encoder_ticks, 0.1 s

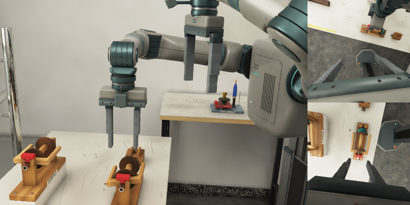R joints 99 1 -92 77 -81 90 2, 612 110 1077, 0 0 -100, -96 26 0, 62. L joints 121 44 -81 120 -54 104 -90, 424 201 1278, 0 0 -100, 13 -99 0, 128. Torso joints 751. Base. Camera 697 1009 1461, -18 -94 -28, -98 18 3
3172,2056,1004,2924,1122,3073,2065,62,3426,2552,1130,3419,1429,3228,1020,128,751,0,0,2048

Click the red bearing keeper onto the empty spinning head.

3186,2055,1013,2916,1135,3087,2061,62,3425,2552,1130,3419,1429,3228,1020,128,751,0,0,2048
